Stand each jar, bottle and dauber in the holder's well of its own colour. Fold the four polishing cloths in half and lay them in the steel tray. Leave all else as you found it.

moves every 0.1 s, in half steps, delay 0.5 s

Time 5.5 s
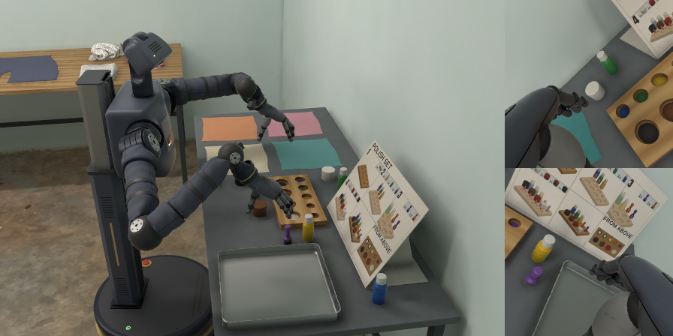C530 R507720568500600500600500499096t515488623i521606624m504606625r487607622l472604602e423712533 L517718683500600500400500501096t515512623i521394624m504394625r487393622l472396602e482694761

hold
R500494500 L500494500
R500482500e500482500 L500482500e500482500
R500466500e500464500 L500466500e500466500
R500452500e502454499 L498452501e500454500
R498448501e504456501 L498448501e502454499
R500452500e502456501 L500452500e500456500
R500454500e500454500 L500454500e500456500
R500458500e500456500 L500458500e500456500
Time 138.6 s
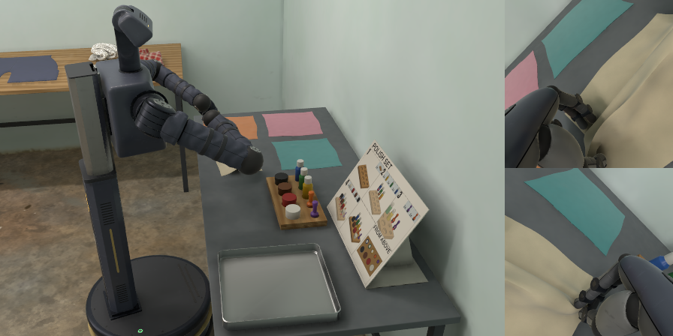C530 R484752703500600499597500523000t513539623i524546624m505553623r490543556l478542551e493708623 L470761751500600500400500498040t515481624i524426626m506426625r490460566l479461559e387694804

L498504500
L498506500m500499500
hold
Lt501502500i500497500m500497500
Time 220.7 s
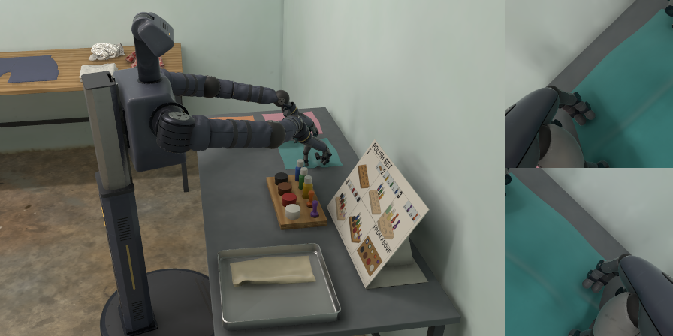C530 R560762713501600500597499525055t515511625i523579625m506582626r490540566l479539560e512689633 L553762762501600500400501500055t515490624i523420626m506419625r491460566l479461560e452696759

R500512500t502523497i499490499m500490498 L502510502t502477497i499510499m500510498r500500497
Rt502523497i499491499m500490498r500500497l501500497 Lt501479497i499509499m500511498r500500497l501500497
Rt502520497i500493499m500493499r500500497l501500497 Li500507499m500507499r500500497
Rt501512499m500496500 Lt500495499m500504500r500500497l501499497
Rt501506500i500499501r500500497l500500498 Lt500502501r500500497
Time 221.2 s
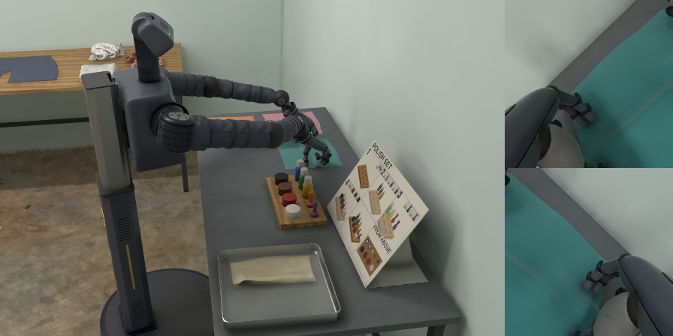C530 R560762713501600500597499525053t515510624i523576625m506580625r490540566l479539560e511689633 L553762762501600500400501499050t515488624i524424625m506422625r491460566l479461560e452696759

Rt501504500i500500501m500500501r500500497l500500498 Lt499505502i500502501m500501501r500500497l500500498
Rt501503500l500501498 Lt499505502m500500501r500499498l500500498
Rm500500501r500501499 Ll500499499
Rt500502500r500502500l500501500 L498510500i500502500m500501501r499499501l500499501
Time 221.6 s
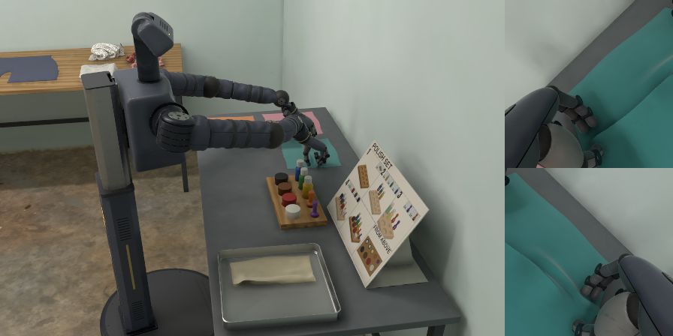C530 R559762713500600500597500525028t515524623i523565624m506568623r490540562l479539556e511689633 L553762763501600500400501499019t516467621i523433624m506433623r490460562l479461556e452696759

Rr500501502l500500502 L498512500r499499502l500500502
R502512498498502500500t500501500r500500503 L500512500499500504500r500500503l500501502
R504512499498502504500l500500503 L500512500499500508500r500500503l500501502
R504510499497500506500m500501500r500500502 L500512500501500508500t500502501l500501502
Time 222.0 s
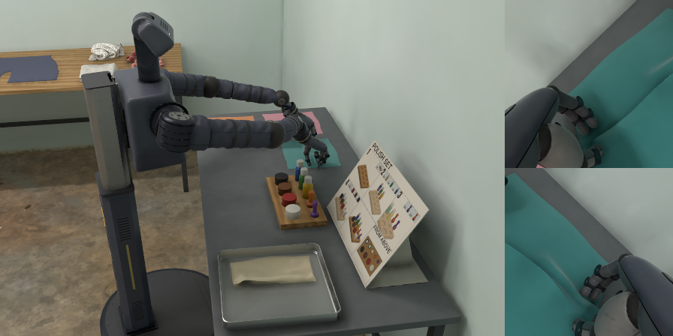C530 R559762713500600500597500525029t515523624i523565625m506568624r490540559l479540553e511689633 L553762763501600500400501499022t515471623i523434625m506435624r491459559l479460553e452696759

Rm500501501r500500502l501500502 L498512500501500506500r500500502
R502510498500500502500t500505499i500499500m500500501 Lt500498500i500503500m500501500l501500501
Rt501511498i500496500m500497500l501500500 L496510501t501490498i500507499m500505499r500500499l501500500
R500512498t501518496i499493499m500494498r499500497l500500498 Lt501483495i499511497m500508497r500500497l501499498
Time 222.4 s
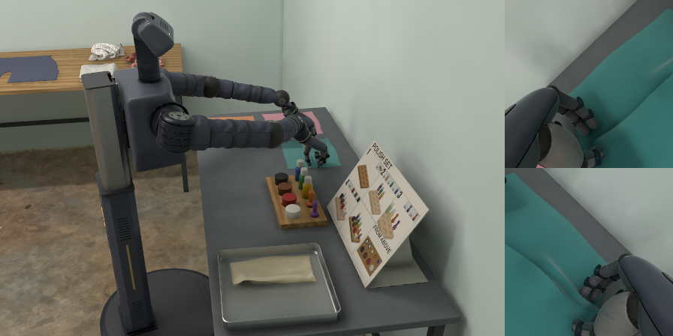C530 R560762713499600500597501525029t515523624i523565625m506567624r490541561l478540555e511689633 L554762763500600500400500499022t515471624i523434625m506435625r490459562l478460556e453696758

Rt501517496i499492498m500493498 Lt502483495i499512497m500509497
Rt501512497i499492498m500493498l500500498 L496508499t501488496i499511497m500506498r500500497l500500498
Rt501507498i499491498m500495499r500501497l500501498 Lm500504499r500500497l500500498
Rt500504499i499491498m500496499l500501498 Li499507499m500503500l500499498
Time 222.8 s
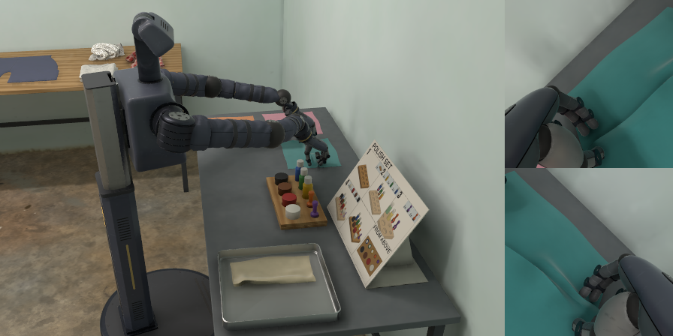C530 R560762713498600500597502525023t515527623i523563624m506566624r490541563l479540557e511689634 L554762763498600500400498499019t515470624i523435625m506437625r490459563l479461557e453696758

Rt500505499i499491498m499496500r500501497l500501498 L498506502t500496499r500499497l500499498
Ri499490497m499495499l500501498 Lt500495499i499507498m500504499l500499498
Rt501507498i499490497r500501498l500501498 Li499508497
Rt501508497i498489497m500494498 Lt501493498m500505499r499499499l500499499
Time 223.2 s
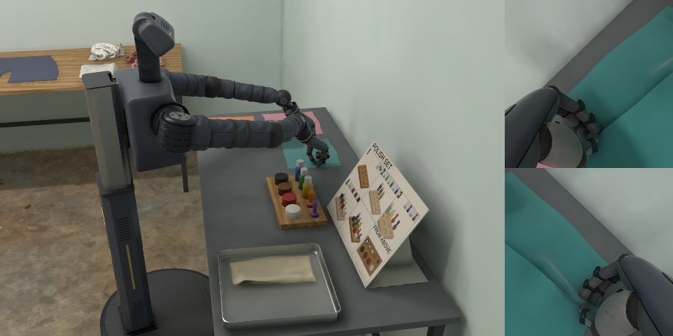C530 R561762713498600500597502525002t516543620i523560624m506559622r490541560l478540555e511689634 L554762762498600500400498499000t517454619i523444623m506446622r490459559l479460554e453696758

Ri498489497r500501499 Li499509498
Rm500494498
Rt501509497i498488497m500494498 Lt500492497m499505498r500499499
Li498510497m499505498
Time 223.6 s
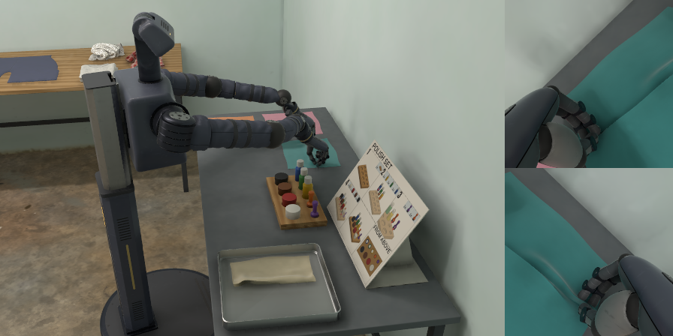C530 R561762713498600500597502525001t516542621i524559625m506557623r490542556l478542552e511689634 L554762762498600500400498499000t516454620i523445624m506448622r490458557l478459552e453696758

Rt501511496m500494497 Lt500491496i498510496
R492514499498500500500i498488496m499493498 L496508499500500500500m500505497
R492512499501500494500m499493497 L494508499499500494500t501490496
R492512497501500494500t501510496i499490496m499495498 L494506499499502492500t501493497i498507497m500503498r500500501
Rt500498500i500501499m500505500r500499504l500499501 L494506499t500506501i500496500m500492501r500502503l501502502
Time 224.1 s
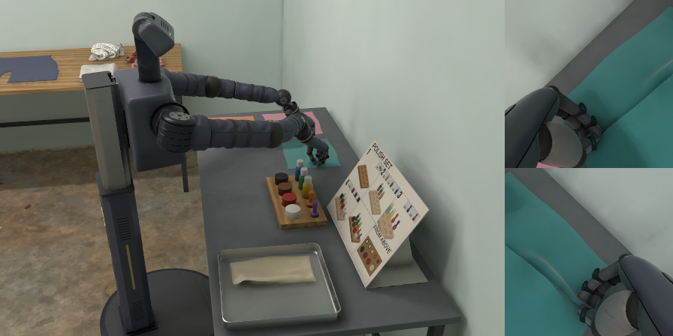C530 R561762713498600500597502525001t516541622i523558626m506556624r490543556l478542551e511689634 L554762763498600500400498499000t516454621i524446625m506449623r490457556l478458551e453696758

R492512499t499482502i500515500m501517501r500498508l501498504 Lt499522503i502483501m500483502r500501505l501502506
Rt499476502i500520500m501521501r500499506l501498505 Lt498529503i501478500m500479502r500502505l501502507
Rt499479502i500521500m500517501 Lt499527503i500476501m500480502r500501504
Rt499481502i500517500m500512501r500500502 Lt499522501i498482499m500488501r500500502l500501503
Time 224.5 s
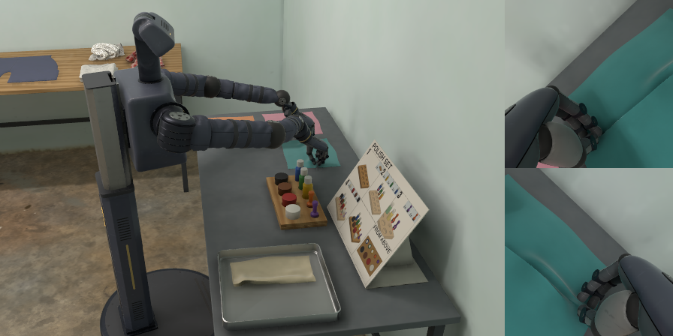C530 R561762713502600501597498525000t516541622i523557626m506555624r490543556l478542551e512689632 L553762763502600500400502499000t516454621i524447625m506450623r490457556l478458551e451697760

R498510500500500500500t499482502i500511500m500508501r500500502l500500502 Lt500518500i499493499m500493500r500500502l500500502
Rt499481501i500501500m500507500r500500502 Lt500515500i500501500m500496500r500500502
Rt499481501i500496501m500504501r500500502l500500502 Lt500512500i500504501r500500502
Rt499481500i500494500m500502500 Lt500506501i500500501r500500502
